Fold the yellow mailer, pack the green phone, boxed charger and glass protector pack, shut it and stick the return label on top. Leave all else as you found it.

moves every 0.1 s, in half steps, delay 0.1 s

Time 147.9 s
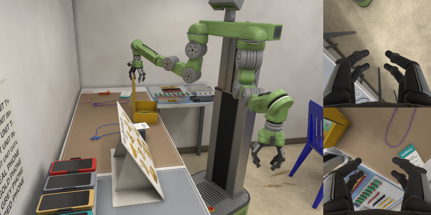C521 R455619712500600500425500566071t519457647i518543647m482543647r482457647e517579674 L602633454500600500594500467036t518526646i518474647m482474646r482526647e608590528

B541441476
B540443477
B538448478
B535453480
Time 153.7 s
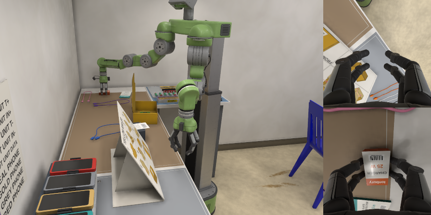C521 R379662760500600500483500599055t519465647i518536647m482536647r482464647e443584719 L524632478500600500589500454036t518526646i518474647m482474646r482526647e541590550

Rt500501500i500495500m500495500r500505500
Rt500503499i500496499r500504499
Rt500508498i500489498m500490498r500510498e506520497
Rt500513497i500483496m500484496r500517496e504520496
Rt500513497i500482496m500482496r500518496
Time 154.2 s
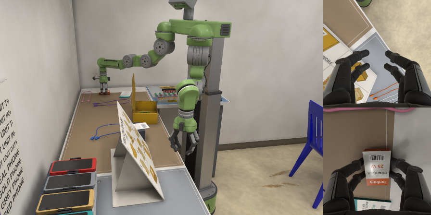C521 R379662760500600500483500599051t519467647i518534647m482534647r482467647e443584719 L524632478500600500589500454036t518526646i518474647m482474646r482526647e541590550

Rr500517496
hold
hold
R503476500
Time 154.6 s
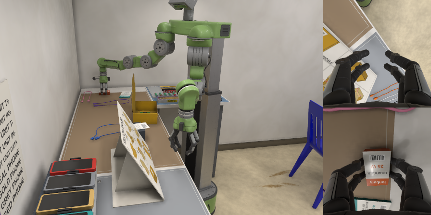C521 R379662760500600500483500599050t519467647i518533647m482533646r482467646e443586718 L524632478500600500589500454036t518526646i518474647m482474646r482526647e541590550

R503454500
R501432499
R506424491500498500500
R510422465500490500500
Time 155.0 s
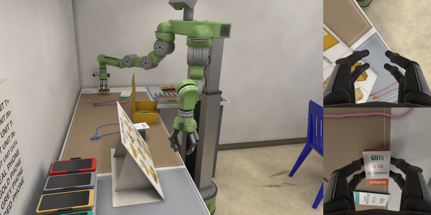C521 R379654760500600500483500599050t519467647i518533647m482533646r482467646e444584718 L524632478500600500589500454036t518526646i518474647m482474646r482526647e541590550

R518434433499480499500e525508457
R523456408499472499500e531528446
R526472396499466499500
R529484391499464499500
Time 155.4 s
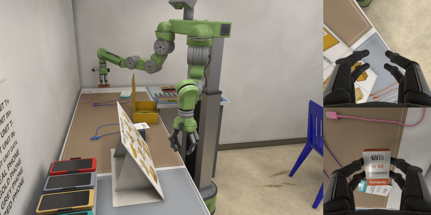C521 R382640746499600501469499595050t519467647i518533647m482533646r482467646e449586710 L524632478500600500589500454036t518526646i518474647m482474646r482526647e541590550

R527484389499464499500
R526484391499466496500
R526484391499466496500
R526484391497466497500
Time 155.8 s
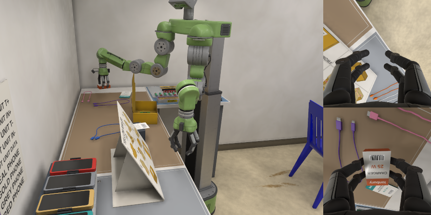C521 R387637724499600501447498585050t519467647i518533647m482533646r482467646e457590697 L524632478500600500589500454036t518526646i518474647m482474646r482526647e541590550

R524484398499466499500
R518490433499478499500
R510496473
hold
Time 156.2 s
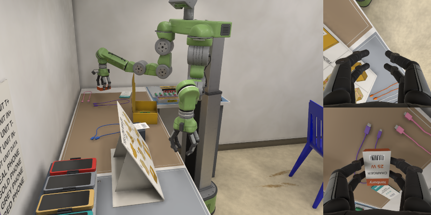C521 R391635707499600501432498573050t519467647i518533647m482533646r482467646e464591688 L524633477500600500589500454036t518526646i518474647m482474646r482526647e541590550

hold
hold
R501500501
B497501498
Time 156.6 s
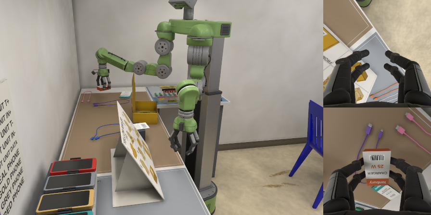C521 R391635707500600501432499573050t519467647i518533647m482533646r482467646e464590688 L524632478500600500589500454036t518526646i518474647m482474646r482526647e541590550

B489504493
B478509485
B466514478
R511492503499500501500 B455519471
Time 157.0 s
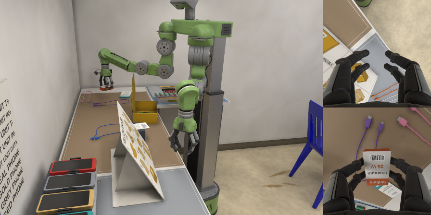C521 R398636712500600501434500575050t519467647i518533647m482533646r482467646e469591690 L524633479501600500588499452036t518526646i518474647m482474646r482526647e543590551

B447523466
B441526461
B439527459
B438527459
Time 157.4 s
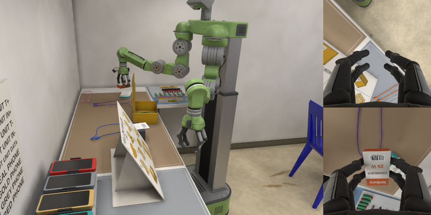C521 R426635726500600500441500580050t519467647i518533647m482533646r482467646e496590699 L533632482500600500583500445036t518526646i518474647m482474646r482526647e557590553

B440526460
B444524463
B451521467
B459518473
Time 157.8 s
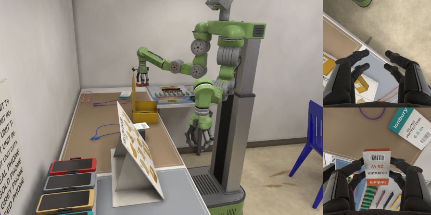C521 R467635740500600500451500587050t519467647i518533647m482533646r482467646e529590705 L542632486500600500576500435036t518526646i518474647m482474646r482526647e573590553

B471513480
B483507489
hold
hold
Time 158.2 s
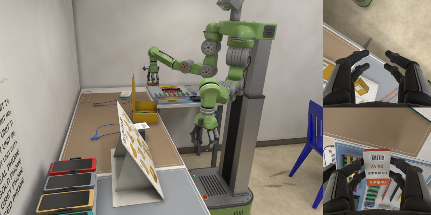C521 R484634744499600500455499590050t519467647i518533647m482533646r482467646e547590706 L547632487499600500572500431036t518526646i518474647m482474646r482526647e582590552

hold
hold
hold
hold
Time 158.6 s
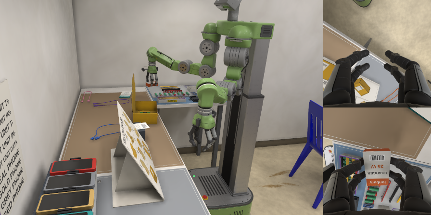C521 R482635745500600500455500589050t519467647i518533647m482533646r482467646e547590707 L545633487500600500572500431036t518526646i518474647m482474646r482526647e582590552

hold
hold
hold
R500500455500486500500
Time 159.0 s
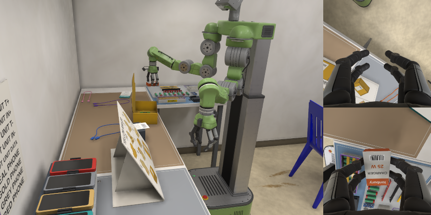C521 R483635745500600500455500589050t519467647i518533647m482533646r482467646e547590706 L546633487500600500572500431036t518526646i518474647m482474646r482526647e582590552

R499498409500472500500
R500498383500464500500
R499498381500464500500e518516453 Le499498499
R499500381499464499500
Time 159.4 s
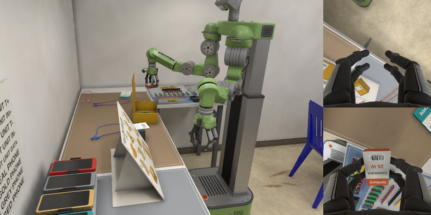C521 R482635727500600501439499579050t519467647i518533647m482533646r482467646e551591699 L545632487500600500572500431036t518526646i518474647m482474646r482526647e582590552

R497502385499464499500 L501498501
R497500385497464500500
R497502385497464500500
R497500385497464500500
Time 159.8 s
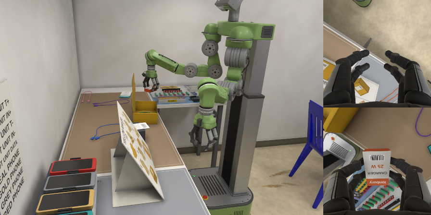C521 R481635706500600501423499564050t519467647i518533647m482533646r482467646e554593691 L545632487500600500572500431036t518526646i518474647m482474646r482526647e582590552

R499500384499464499500
R499500384499464499500
R497500385499464499500
R496500387497464500500
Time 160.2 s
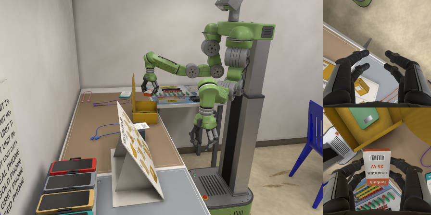C521 R480635680500600501408500540050t519467647i518533647m482533646r482467646e555593684 L546633487500600500572500431036t518526646i518474647m482474646r482526647e582590552

R497500385497464500500
R499500387497466500500
R499498387497466500500
R497500388497464500500
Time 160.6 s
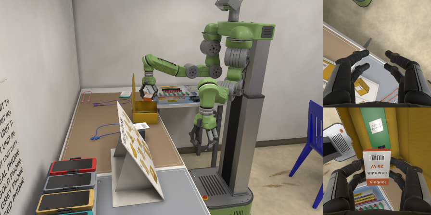C521 R479636659500600501402500518050t519467647i518533647m482533646r482467646e552592677 L545633487500600500572500431036t518526646i518474647m482474646r482526647e582590552

R497500394499466501500
R499498432499478501500
hold
R501498501
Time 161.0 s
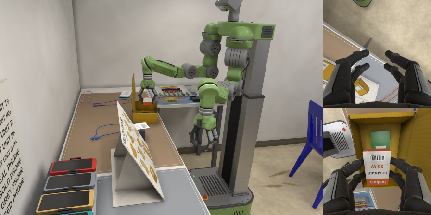C521 R478636638500600501400500497050t519467647i518533647m482533646r482467646e547590668 L545633487500600500572500431036t518526646i518474647m482474646r482526647e582590552

hold
R500502503
R489516503
R479534504499502501500
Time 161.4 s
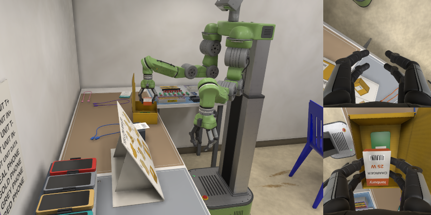C521 R478636638500600500400500496050t519467647i518533647m482533646r482467646e547591668 L546632487500600500572500431036t518526646i518474647m482474646r482526647e582590552

R482554504
R492568503
R500572503
R503568503
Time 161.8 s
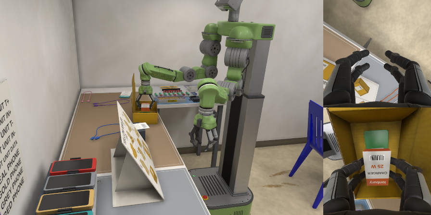C521 R475648638500600500400500497050t519467647i518533647m482533646r482467646e545596668 L545633487500600500572500431036t518526646i518474647m482474646r482526647e582590552

R504554501
R503538500t500509498i500487497m500487497r500513497
R501518501500500500500t500503499i500495499m500495499r500504499
Rt500499500i500501500m500501500r500499500
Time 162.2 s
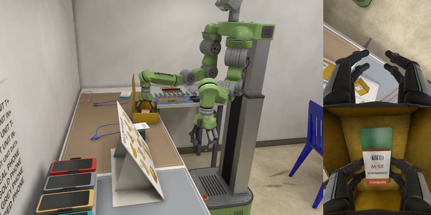C521 R475658638500600500400500497051t519467647i518533647m482533646r482467646e546601669 L546633487500600500572500431036t518526646i518474647m482474646r482526647e582590552

Rt500499500i500501500m500501500r500499500
Rt500498500i500502500m500502500r500499500
Rt500498500i500502500m500502500r500498500
Rt500495500i500505500m500505500r500494500
Rr500495500
hold
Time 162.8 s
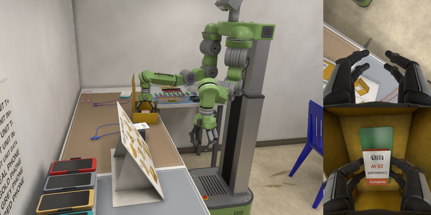C521 R475659638500600500400500497058t519463647i518537647m482537646r482463646e546601669 L546633487500600500572500431036t518526646i518474647m482474646r482526647e582590552

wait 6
R503500503
hold
R501500504
hold
hold
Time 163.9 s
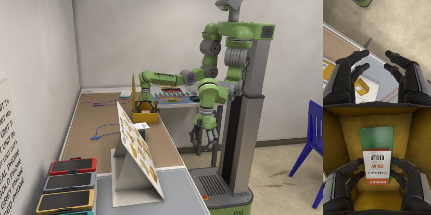C521 R475659638500600500400500497064t519460647i518540647m482540646r482460646e546602669 L546633487500600500572500431036t518526646i518474647m482474646r482526647e582590552

hold
R503464503
R504430501
R506412503
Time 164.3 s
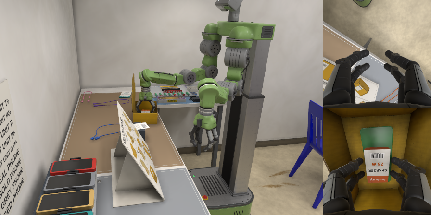C521 R475654639500600500400500497064t519460647i518540647m482540646r482460646e546601669 L545633487500600500572500431036t518526646i518474647m482474646r482526647e582590552

R509414506t500497500i500503500m500503500r500497500
R517420522t500491500i500508500m500508500r500492500
R523432545t500486500i500513500m500513500r500487500e519476521
R516458575t500485500i500516500m500516500r500484500e517496531
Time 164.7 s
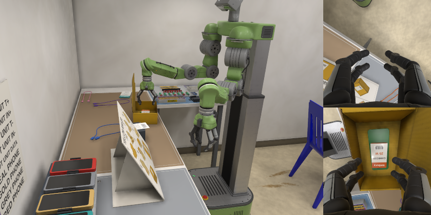C521 R478638641499600500400499497075t519455647i518545647m482545647r482455647e547592669 L546633487500600500572500431036t518526646i518474647m482474646r482526647e582590552

R501482599e510506535
R493498610500502497500e503510537 Le499500499
R490502610
R490502610501502499500
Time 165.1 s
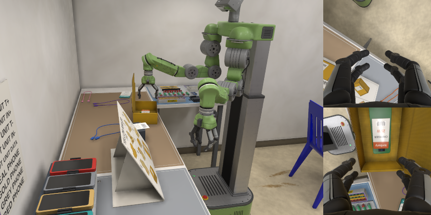C521 R478634657500600499400500497100t519442647i518558647m482558647r482442647e550593676 L546633487500600500572500431036t518526646i518474647m482474646r482526647e582590552

R491500609501502501500
R493500610501502501500
R493500610
R493500610
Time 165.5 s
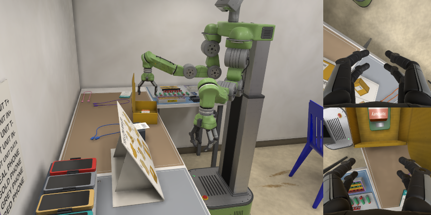C521 R476635682500600499400500499101t519442647i518558647m482558647r482442647e550594683 L546633487500600500572500431036t518526646i518474647m482474646r482526647e582590552

R491502609501502499500
R491502609
R491500609501502501500
R493500608
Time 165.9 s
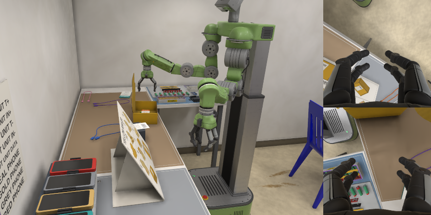C521 R474635705501600499400501500101t519442647i518558647m482558647r482442647e547593691 L545633487500600500572500431036t518526646i518474647m482474646r482526647e582590552

R494500600501502501500
R496500567
hold
hold
